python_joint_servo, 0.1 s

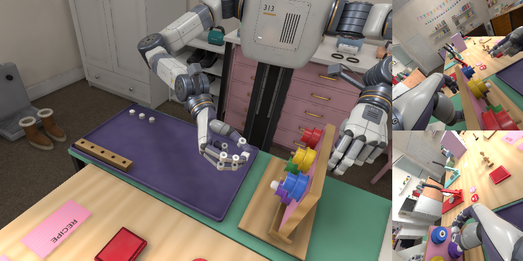R joints 62 28 -69 86 59 -27 113, 671 57 171, 8 99 -14, 90 -13 -42, 12, tips 14 33 124, 23 59 125, 6 62 125, -10 43 56, -22 42 51. L joints 110 64 -120 119 40 -43 81, 588 239 162, 28 -15 -95, -96 4 -29, 46, tips 15 -16 124, 24 -77 126, 7 -77 125, -10 -40 66, -21 -39 59. Torso joints 645. Base. Camera 1086 122 535, -73 -31 -60, -43 90 6
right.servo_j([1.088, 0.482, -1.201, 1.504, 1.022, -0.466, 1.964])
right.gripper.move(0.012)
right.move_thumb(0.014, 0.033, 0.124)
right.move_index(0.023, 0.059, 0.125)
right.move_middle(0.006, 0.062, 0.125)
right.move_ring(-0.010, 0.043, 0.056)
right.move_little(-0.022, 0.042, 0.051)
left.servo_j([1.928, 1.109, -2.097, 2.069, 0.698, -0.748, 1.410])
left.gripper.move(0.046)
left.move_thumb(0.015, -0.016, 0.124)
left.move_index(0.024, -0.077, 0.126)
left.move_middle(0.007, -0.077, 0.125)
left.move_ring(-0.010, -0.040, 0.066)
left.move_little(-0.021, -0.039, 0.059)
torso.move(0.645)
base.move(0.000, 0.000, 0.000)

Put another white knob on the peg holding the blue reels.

right.servo_j([1.058, 0.384, -1.177, 1.432, 0.930, -0.449, 2.015])
right.gripper.move(0.000)
right.move_thumb(0.015, 0.040, 0.122)
right.move_index(0.023, 0.055, 0.124)
right.move_middle(0.006, 0.059, 0.124)
right.move_ring(-0.010, 0.043, 0.055)
left.servo_j([1.929, 1.110, -2.096, 2.070, 0.699, -0.749, 1.409])
left.move_thumb(0.015, -0.015, 0.125)
left.move_index(0.024, -0.076, 0.125)
